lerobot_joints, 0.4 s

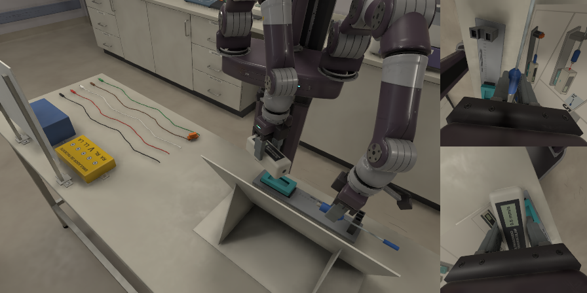R joints -38 35 23 87 -1 36 -18, 399 75 161, -1 -1 -100, -83 55 0, 52. L joints 17 44 26 71 13 45 -129, 501 289 127, -4 -17 -98, 97 -23 0, 22. Torso joints 829. Base. Camera 987 186 683, -69 -31 -66, -43 90 3
{"right_j1.pos": -38.0, "right_j2.pos": 35.1, "right_j3.pos": 23.0, "right_j4.pos": 86.8, "right_j5.pos": -0.5, "right_j6.pos": 35.6, "right_j7.pos": -17.9, "right_grip.pos": 55, "left_j1.pos": 16.9, "left_j2.pos": 43.9, "left_j3.pos": 26.1, "left_j4.pos": 71.1, "left_j5.pos": 12.5, "left_j6.pos": 44.5, "left_j7.pos": -129.5, "left_grip.pos": 24, "t1.pos": 828.9, "forward.pos": 0.0, "left.pos": 0.0, "turn_left.pos": 0.0}

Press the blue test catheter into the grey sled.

{"right_j1.pos": -42.7, "right_j2.pos": 45.7, "right_j3.pos": 21.1, "right_j4.pos": 76.7, "right_j5.pos": -0.5, "right_j6.pos": 36.5, "right_j7.pos": -32.8, "right_grip.pos": 44, "left_j1.pos": 17.1, "left_j2.pos": 43.9, "left_j3.pos": 26.2, "left_j4.pos": 71.0, "left_j5.pos": 12.4, "left_j6.pos": 44.3, "left_j7.pos": -130.0, "left_grip.pos": 0, "t1.pos": 829.1, "forward.pos": 0.1, "left.pos": -0.1, "turn_left.pos": 0.0}
